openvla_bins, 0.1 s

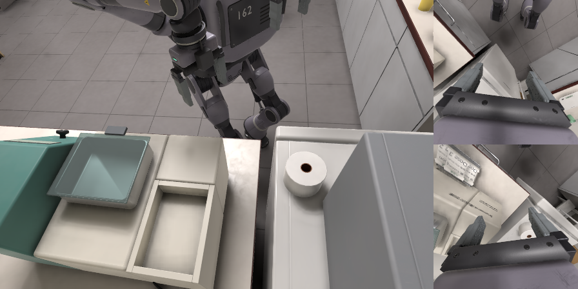R -28 -136 613, 19 62 77, 78 -57 27, 94. L 198 -350 687, 12 56 82, 80 -54 26, 94. Camera 648, -12 -56 -82

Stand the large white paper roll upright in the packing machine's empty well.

145 136 124 122 132 123 255 128 128 128 128 128 128 255
